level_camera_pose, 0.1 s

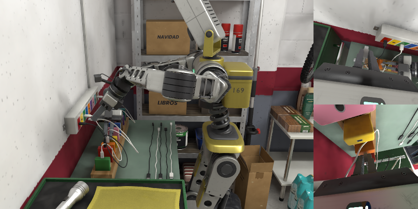R -214 578 1116, -2 77 -64, 100 1 -2, 11. L -229 418 974, -64 77 1, 2 0 100, 15. Base. Camera 703, 0 35 93, 100 0 0
R446645529498577436600501498011 L443604494436577501502500600015 B500500500

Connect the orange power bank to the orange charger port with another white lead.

R446648529499578437600500498000 L443605494436577502502500600000
